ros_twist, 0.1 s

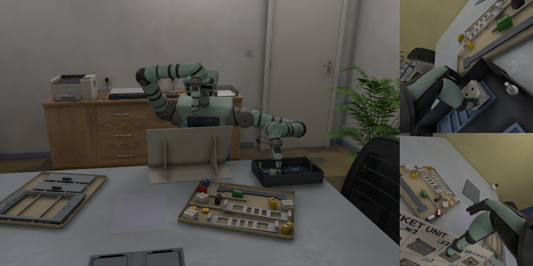R 486 4 349, 0 0 -100, 100 0 0, 81, tips 13 -10 103, 18 89 104, 3 90 105. L 496 392 62, 0 0 -100, -96 -26 0, 21, tips 13 -16 104, 13 -62 105, 5 -38 53. Base. Camera 2015 209 742, -94 -12 -31, -12 99 0

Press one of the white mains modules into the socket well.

right_twist: {linear: {x: 0.000, y: 0.000, z: 0.000}, angular: {x: 0.00, y: 0.00, z: 0.00}}
right_gripper: {position: 0.081}
right_thumb: {thumb_x: 0.000, thumb_y: 0.000, thumb_z: 0.000}
right_index: {index_x: 0.000, index_y: 0.000, index_z: 0.000}
right_middle: {middle_x: 0.000, middle_y: 0.000, middle_z: 0.000}
left_twist: {linear: {x: 0.006, y: -0.007, z: -0.019}, angular: {x: 0.16, y: 0.06, z: 0.01}}
left_gripper: {position: 0.006}
left_thumb: {thumb_x: 0.000, thumb_y: 0.000, thumb_z: 0.000}
left_index: {index_x: 0.000, index_y: 0.000, index_z: 0.000}
left_middle: {middle_x: 0.000, middle_y: 0.000, middle_z: 0.000}
cmd_vel: {linear: {x: 0.000, y: 0.000}, angular: {z: 0.00}}
